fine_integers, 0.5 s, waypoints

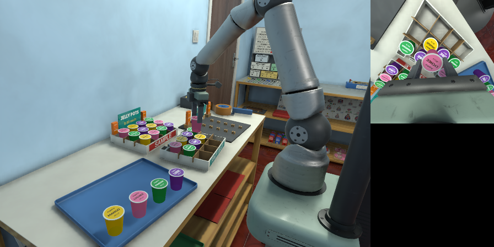R 466 -169 921, -1 1 -100, -75 66 1, 53. Base. Camera 49 720 1262, 44 -83 -35, -87 -48 4
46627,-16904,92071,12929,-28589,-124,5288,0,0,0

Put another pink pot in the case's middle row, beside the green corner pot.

45886,-25065,89907,13340,-28442,-96,3988,-3,-68,-5
